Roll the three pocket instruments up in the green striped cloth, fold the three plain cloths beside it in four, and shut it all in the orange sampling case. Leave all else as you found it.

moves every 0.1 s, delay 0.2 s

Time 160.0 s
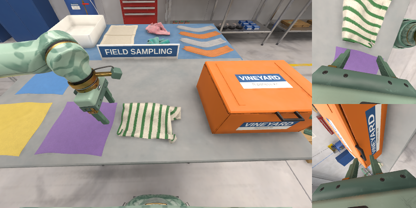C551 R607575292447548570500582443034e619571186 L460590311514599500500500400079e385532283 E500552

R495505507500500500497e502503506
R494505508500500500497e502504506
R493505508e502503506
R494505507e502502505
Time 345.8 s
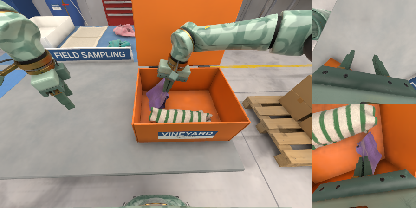C551 R513596342475597501403475502003e585524302 L430579315500600500451500587054e376517267 E500552

R518510499500500508500
R518511499500500508500
R518511500500500507500
R517512499500500506500
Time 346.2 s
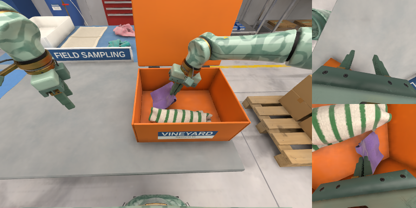C551 R520600342465594501406465502003e593528299 L430579315500600500451500587054e376517267 E500552

R515512499500500505500
R514511500500500504500
R513510500500500503500
R512510499501500503500
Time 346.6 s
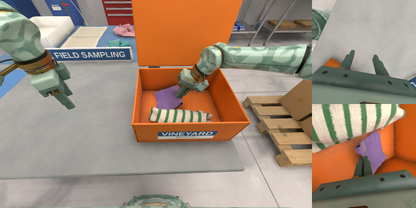C551 R527606342457590500410457502003e603535295 L430579315500600500451500587054e376517267 E500552

R511509499
R510508499500500502500
R508506500
R505504500
